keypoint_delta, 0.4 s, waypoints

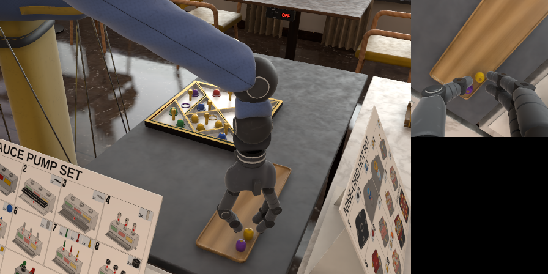R 116 685 721, 5 100 1, 98 -5 20, 27, tips 0 -26 177, 15 24 178, -15 24 179. Base. Camera 737, 1 53 85, 100 -2 0

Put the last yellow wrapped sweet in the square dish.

R500521501515500502485502497t500508500i500492500m500492500 B500500500
